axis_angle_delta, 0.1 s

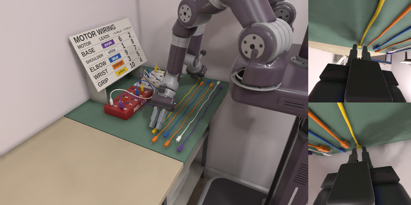R 383 -281 26, 1 -71 -70, 100 0 2, 18. L 381 225 27, 0 71 -71, -100 -1 0, 18. Base. Camera 17 814 565, 45 -72 -53, -86 -50 -4

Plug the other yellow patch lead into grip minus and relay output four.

right position: 0.0 0.0 -0.9; rotation: 0.45 -0.63 0.63 0.2
left position: -0.1 0.1 -0.9; rotation: -0.67 -0.60 -0.44 0.2
base: 0.0 0.0 0.0
